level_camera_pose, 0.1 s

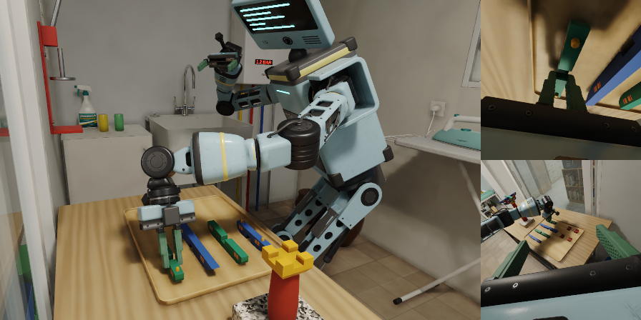R -96 -14 1232, -28 33 -90, -95 4 31, 110. L -129 388 587, 17 93 -33, 88 0 47, 17. Base. Camera 1179, 1 27 96, 100 -4 0
R476496558472533410405504531110 L468597397517593467588500547017 B500500500

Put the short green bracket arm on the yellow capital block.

L468592397517593467588500547000
